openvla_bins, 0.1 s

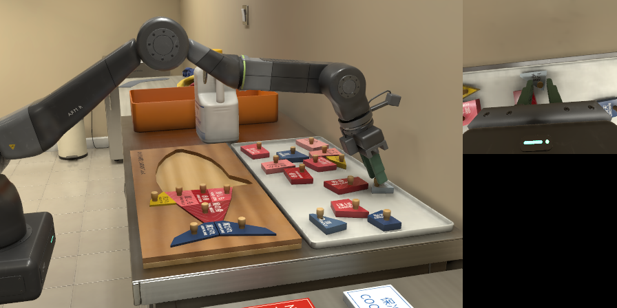R 317 45 1088, 42 84 35, 21 29 -93, 27. Base. Camera 417, -2 -95 -30

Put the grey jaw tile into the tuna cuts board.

128 130 128 128 128 128 64 128 128 128
